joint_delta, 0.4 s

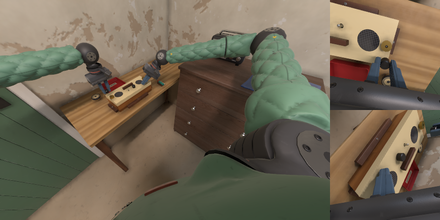R joints 99 59 -112 107 -55 42 -142, 763 -213 94, 11 68 -72, 11 71 69, 0. L joints 94 31 -95 103 93 -86 94, 748 20 126, 0 0 -100, -38 93 0, 21. Torso joints 587. Base. Head -28 49. Camera 129 -39 543, 58 -31 -75, -48 -88 0

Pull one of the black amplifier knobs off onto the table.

R497496493497492497503500 L480584477527472522444479 B500500500
